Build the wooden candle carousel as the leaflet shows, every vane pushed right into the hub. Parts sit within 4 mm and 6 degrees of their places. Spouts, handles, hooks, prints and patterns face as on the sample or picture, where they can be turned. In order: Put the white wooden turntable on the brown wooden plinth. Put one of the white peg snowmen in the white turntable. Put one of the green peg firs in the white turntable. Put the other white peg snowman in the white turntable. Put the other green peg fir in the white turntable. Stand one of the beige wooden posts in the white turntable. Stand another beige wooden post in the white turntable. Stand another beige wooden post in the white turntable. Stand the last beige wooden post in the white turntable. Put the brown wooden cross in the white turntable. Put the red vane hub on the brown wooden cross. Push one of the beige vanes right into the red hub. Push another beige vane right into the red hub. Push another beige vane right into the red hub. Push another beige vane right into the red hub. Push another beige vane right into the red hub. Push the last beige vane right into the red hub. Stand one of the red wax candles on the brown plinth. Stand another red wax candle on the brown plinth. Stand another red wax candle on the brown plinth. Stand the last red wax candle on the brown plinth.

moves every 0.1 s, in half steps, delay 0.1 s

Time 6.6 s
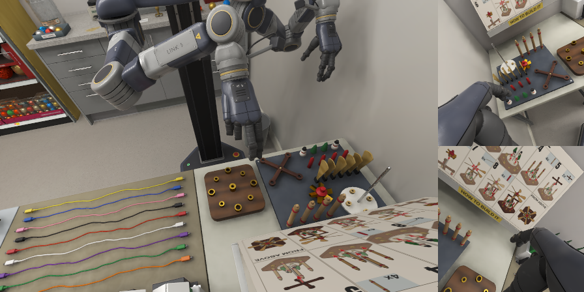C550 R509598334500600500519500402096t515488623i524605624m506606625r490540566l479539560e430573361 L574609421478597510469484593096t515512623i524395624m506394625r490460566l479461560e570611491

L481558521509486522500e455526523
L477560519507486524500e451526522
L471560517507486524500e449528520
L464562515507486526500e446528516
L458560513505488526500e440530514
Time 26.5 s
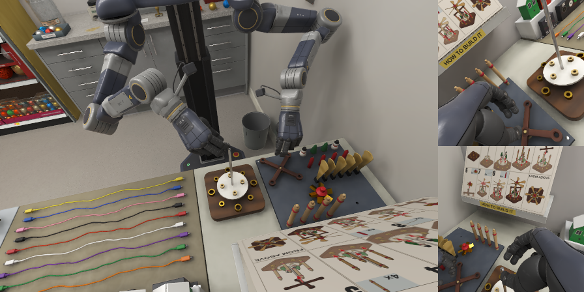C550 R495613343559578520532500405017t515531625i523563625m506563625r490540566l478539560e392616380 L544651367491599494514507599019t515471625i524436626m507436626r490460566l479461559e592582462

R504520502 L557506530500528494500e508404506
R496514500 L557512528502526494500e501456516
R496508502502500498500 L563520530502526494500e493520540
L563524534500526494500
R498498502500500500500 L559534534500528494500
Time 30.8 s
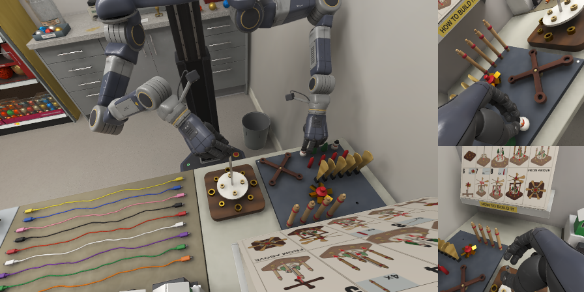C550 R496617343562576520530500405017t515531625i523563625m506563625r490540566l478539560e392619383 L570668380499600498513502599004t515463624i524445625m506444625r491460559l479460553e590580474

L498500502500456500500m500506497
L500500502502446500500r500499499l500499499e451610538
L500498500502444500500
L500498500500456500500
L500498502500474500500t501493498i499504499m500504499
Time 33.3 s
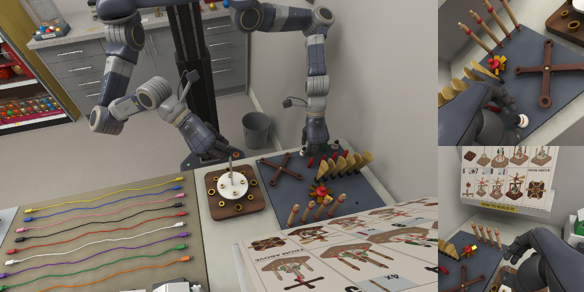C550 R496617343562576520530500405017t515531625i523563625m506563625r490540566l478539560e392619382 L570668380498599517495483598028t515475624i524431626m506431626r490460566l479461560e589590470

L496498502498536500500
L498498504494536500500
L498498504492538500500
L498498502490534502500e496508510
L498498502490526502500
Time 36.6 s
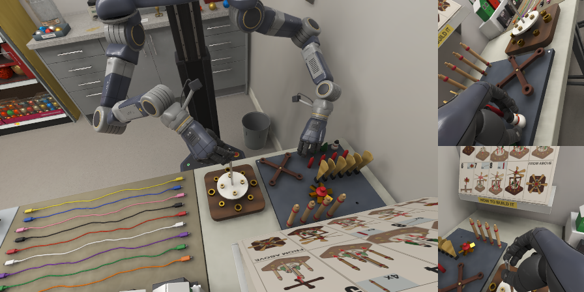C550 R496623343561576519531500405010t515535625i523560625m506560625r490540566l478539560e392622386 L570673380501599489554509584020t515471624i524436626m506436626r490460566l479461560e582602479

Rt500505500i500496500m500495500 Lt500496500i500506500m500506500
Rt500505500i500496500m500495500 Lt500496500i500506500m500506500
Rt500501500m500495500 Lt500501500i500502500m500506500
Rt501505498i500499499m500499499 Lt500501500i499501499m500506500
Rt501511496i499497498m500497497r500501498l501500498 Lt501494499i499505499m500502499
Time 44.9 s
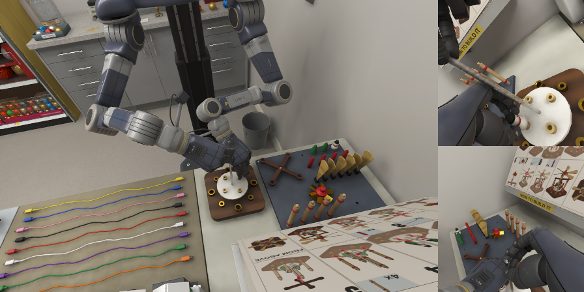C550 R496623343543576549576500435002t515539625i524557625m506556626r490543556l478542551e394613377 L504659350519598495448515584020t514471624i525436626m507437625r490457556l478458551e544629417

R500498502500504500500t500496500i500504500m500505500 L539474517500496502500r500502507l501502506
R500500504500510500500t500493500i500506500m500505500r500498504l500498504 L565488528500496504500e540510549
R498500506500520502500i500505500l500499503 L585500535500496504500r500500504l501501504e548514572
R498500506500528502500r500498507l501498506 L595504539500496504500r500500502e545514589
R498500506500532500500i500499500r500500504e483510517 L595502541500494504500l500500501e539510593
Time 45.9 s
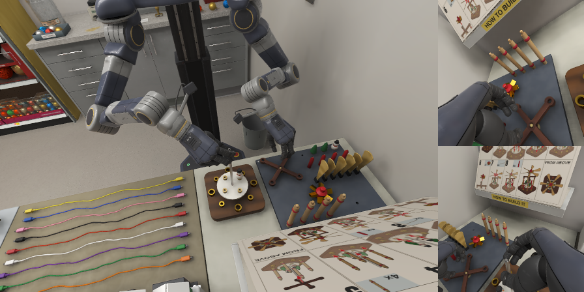C550 R496623343558577528544500410017t515531624i524563625m506563626r490541564l478540558e390618383 L543654365512599496441511580028t515474625i524431626m507432625r490460566l479461559e561631452

R500500508500536500500r500499501 L599500541500492506500e518478575
R500500506500536500500l501499501 L597502539500494504500e512476572
R498500506500536500500 L597504539500494504500e508476566
R498500506500536500500 L597506539500494504500e508476560
R500500506500538500500 L595508539500494504500e508474552
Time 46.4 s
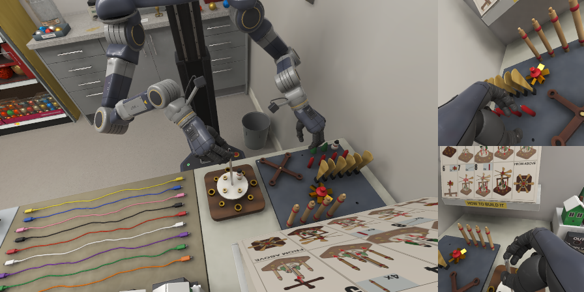C550 R496623344564576507511500401017t515531624i524563625m506563626r490540566l479539560e394623386 L570654375508600497436508576028t515474625i524431626m507432625r490460566l479461559e565625472

R500498506500538500500 L589510539500494504500
R500498506500536500500 L571520532500496504500
R498500504500536502500 L549532520500496502500
R498500504500536502500 L524534511
R500500504500536500500 L506528504
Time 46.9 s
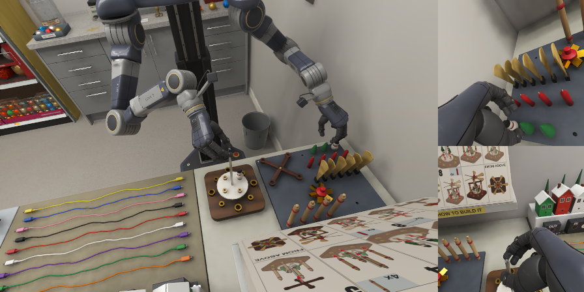C550 R496623344563577485477500403017t515531624i524563625m506563626r490540566l479539560e404626386 L591660384504600497432505573028t515474625i524431626m507432625r490460566l479461559e565621483

R500498506500534498500e542492485 L498514500
R500498506498530500500 L496504502
R500498504498522500500
R498498504500514500500
hold
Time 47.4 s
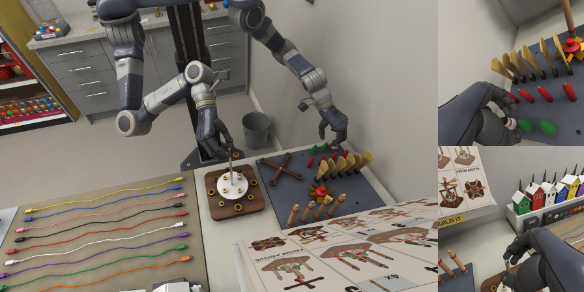C550 R497622344556576467450500414017t515531624i524563625m506563626r490540566l479539560e415624383 L592664385504600497432505573028t515474625i524431626m507432625r490460566l479461559e564622484

R498500502
hold
R498500502500500500500
L498500500
R500498500 L498508500498500502500
R500498498502500500500 L498518502e498498502
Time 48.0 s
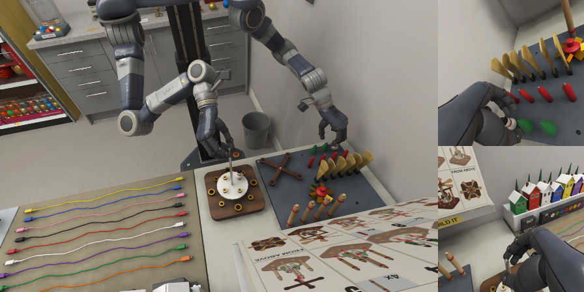C550 R496623344555576466447500415017t515531624i524563625m506563626r490540566l479539560e416624383 L592664384504600497432505573028t515474625i524431626m507432625r490460566l479461559e564622484

L498530502e506492504
L498538502e508490504
L498534502e506494502
L500522502e502498500
L498510502e500500498
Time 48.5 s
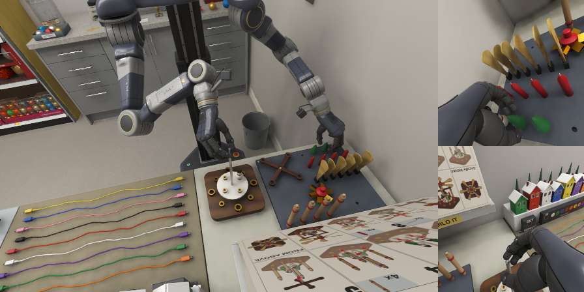C550 R497622344555577467447501415017t515531624i524563625m506563626r490540566l479539560e416624382 L592673384503600496432505573028t515474625i524431626m507432625r490460566l479461559e565621484

L496502500e500500498
hold
Rt500505500i500496500m501495500 Lt500494500i500505500m499504500
Ri500495500 Li500506500m499505500
Rt500505500i500495500m500494500 Lt500494500i500506500m500505500
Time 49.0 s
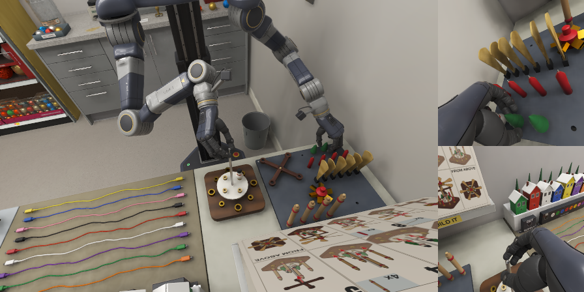C550 R497622344555577467447501415013t515533625i524561625m506561626r490540566l479539560e416623382 L592674384503600496432505573023t515472625i524434626m506434625r490460566l479461559e564621484

Rt500505500i500495500m500494500 Lt500494500i500506500m500505500
Rt500505500i500495500m500494500 Lt500494500i500506500m500505500
Rt500505500i500494500m500494500 Lt501499500i499501500m500505500
Rt500502499i499497500m500498499 Lt501494498i499504499m500502499
Rt501508497i499498498m499496497r500500499l500500499 Lt502488496i499506498m500503498r500500498l500499498
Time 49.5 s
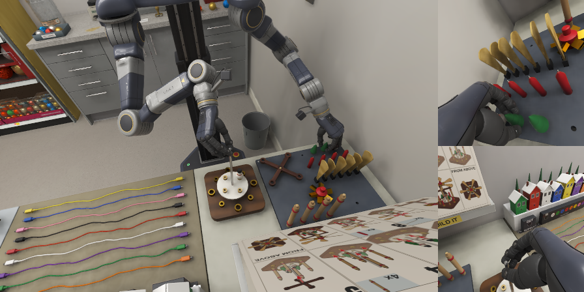C550 R497622344555577466447501415003t515537625i525554626m507554627r490540566l479539560e416623382 L592674384503600496432505573015t514469626i524438626m506440626r490460566l479461559e564621484

Rt502514495i498496498m499494496r500500497l500500497 Lt501484495i499508497m500504497r500500497l501500497
Rt502517494i498495497m499492496l501500497 Lt501488497i499507498l501499497
R498498502t501511497i499496499m500495498r500500497 Lr500500497l501499497
Rm500494497r500500497l501501497 Lt502488497r500500497
Ll500500498
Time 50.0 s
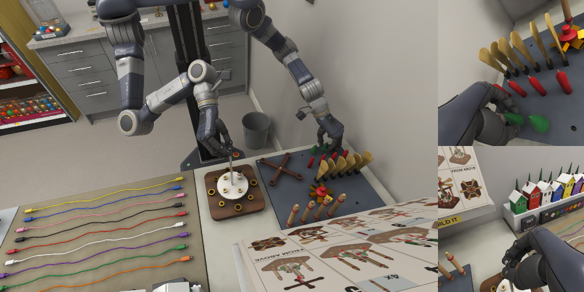C550 R497622344555577467447501415001t515539625i524554626m507554626r490540562l480539556e416623382 L592674384503600496432505573013t514467625i525439626m506439625r490460562l479460555e564621484

Ri499496498r500500497 Lt503488496r500500497l500500498
Rr500500497l500500498 Li498507497l500500498
Lt503487496i498508497m500506498r500499497l500499498
Rt501510496r500501497l500500498 Ll500499498
hold
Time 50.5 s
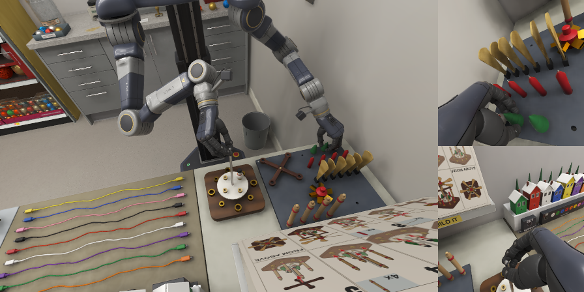C550 R497623344555577467447501415001t515538625i524554625m507554626r491540558l479540553e416623382 L592674384503600496432505573013t514467625i524439626m507439625r490459558l479459552e564621484

L498496500r499499498l500499499
Rr499501499l500501499
Lr499499499
hold
Rr500502499l500501499 Lt503486495m499506497r500499499
R498498502500498500500 L498492500t503485495
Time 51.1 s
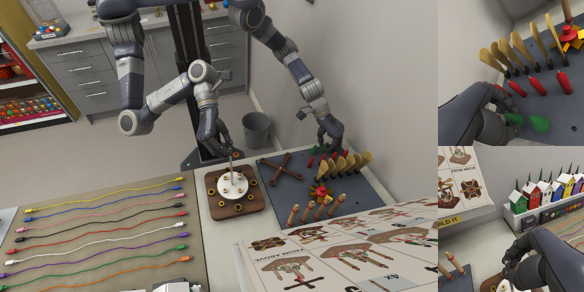C550 R497623344555577467447501415001t515538624i524554625m507554625r490541557l479541551e416623382 L592673384503600497432505573013t514467625i524439626m507439625r490458556l478458551e565621484

R498498500500492500500 L498482500i498509497e516486501
R496498500500484500500 L496466500498502498500r500499500e532468505
R494498500500476500500 L492452498496508496500e532462509
R494498500500470498500 L478440493498512496500e526468503
R494498498498466498500 L457428483498514498500e524478489
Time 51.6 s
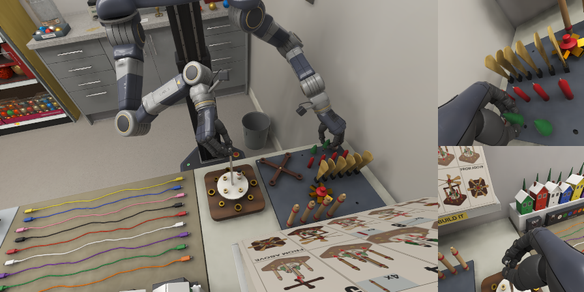C550 R497623344558577475460500409001t515538624i524554625m507554625r490543556l478542551e410625384 L591665383505600495435507575013t515467624i524439626m506440625r490457556l478458551e571614485

R494498498498462498500 L439426474498512498500e523488473
R496498498500462500500 L427436468500508498500e523498457
R496498498500462500500 L417448465500504500500e520506441
R496498496500462500500 L409460465500502502500e516514429
R496498496500464498500 L405470467e501530418
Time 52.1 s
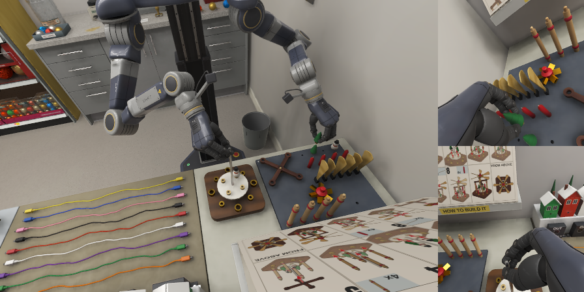C550 R496623344564577496494500400001t515538624i524554625m507554625r490543556l478542551e398624386 L573649375505600493441508580013t515467624i524439626m506440625r490457556l478458551e576614473

R496498496500464498500 L403478467e491536408
R496498498500462500500 L401486465e491528402
R498498498500462500500 L401492465500498500500e487520396
R498498498500462500500 L401498465e479518395
R498498498500462500500 L401504463e469516399
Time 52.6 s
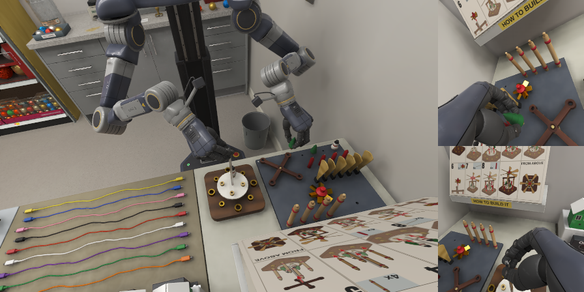C550 R496623343561577518529500404001t515538624i524554625m507554625r490543556l478542551e391620384 L546644365505600494440508580013t515467624i524439626m506440625r490457556l478458551e573621447

R498498498500464498500 L401510463500502500500e463512403
R500498498500464498500 L403514463500504500500e457508409
R502498500500462500500 L403520463500504500500e451506416
R502498500500462500500t500510497i500497500 L405524463500504500500t501485496e448504424
R500498500500464500500 L411528467500504500500e448502436
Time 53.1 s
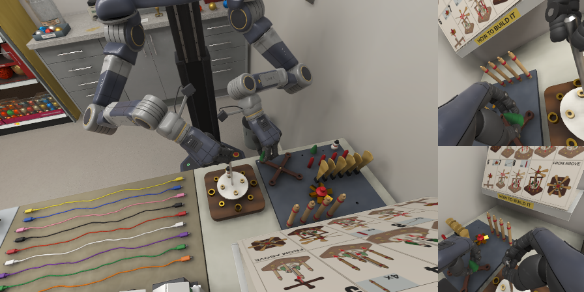C550 R496623343551577538560500420001t515538624i524554625m507554625r490543556l478542551e390614379 L520649355505600494442508581013t515467624i524439626m506440625r490457556l478458551e560623423

R502498500500466500500 L419530473498506500500e452502450
R502498500500472500500t500511496i499497498 L441532480498506500500
R502498502500482498500 L470528491498504500500
R500498504500490498500 L490518498
R500498504500496500500 L498508502498502500500
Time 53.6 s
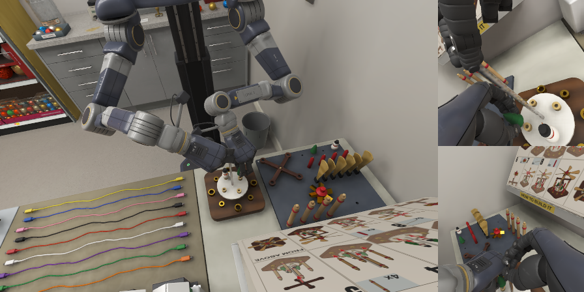C550 R496623343541577550577500437001t514539624i524554625m507554626r490543556l478542551e394611376 L505656349505600494445508583012t514466625i524439626m506439625r490457556l478458551e552624416

Rm499493497
Rt501511496i499496499
hold
Rt501512496
hold
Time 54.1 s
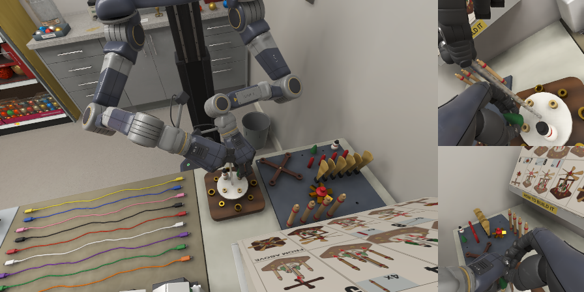C550 R496623343540577550578500438001t514539624i524554625m506555626r490543556l478542551e394611375 L505657349505600493445509583012t514466625i524439626m506439625r490457556l478458551e552625416

L502498504
Rm499492496
L500500502
Rt502513496i499495498 Lt503485495
hold
Rt502514495 L500498502500500498500
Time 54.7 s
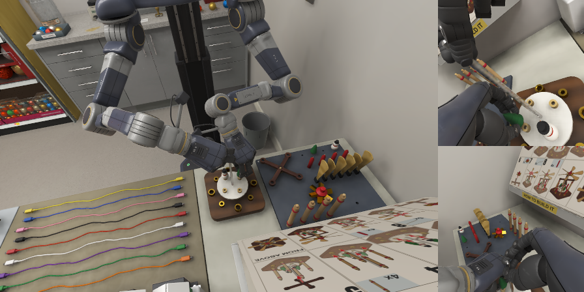C550 R496622343540577550578500438000t514539624i524554625m506555626r490543556l478542551e394611375 L505657349505600493445509583012t514466625i524439626m506439625r490457556l478458551e553625417

L496500506500500496500
L494504508500500494500
L494506506500500494500
L498506504
L498508504
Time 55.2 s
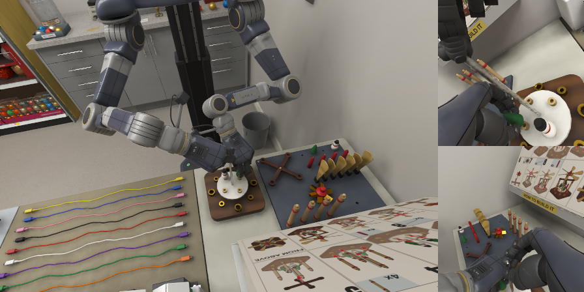C550 R496622343540577550578500438000t514539624i524554625m506555626r490543556l478542551e394611375 L504658350509599493446511583012t514466624i524439626m506439625r490457556l478458551e551625416

L500510502
L500506502
Rt502511496
Rt502509497i499497499m500493497
hold
